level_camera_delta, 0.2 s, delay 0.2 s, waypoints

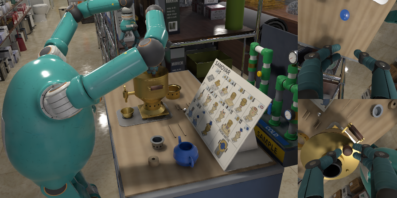R -10 466 1169, -7 99 -12, -46 -13 -88, 24, tips 0 -21 145, 12 20 146, -12 20 147. L -130 455 1496, 0 100 0, -86 0 -51, 30, tips 0 24 146, 12 -23 147, -12 -23 146. Base. Camera 727, -3 46 89, 100 7 0

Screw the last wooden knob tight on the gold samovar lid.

R499500501500497500492t500504500i500496500m500495500 L499501501500500501501t500500500i500500500m500500500 B500500500
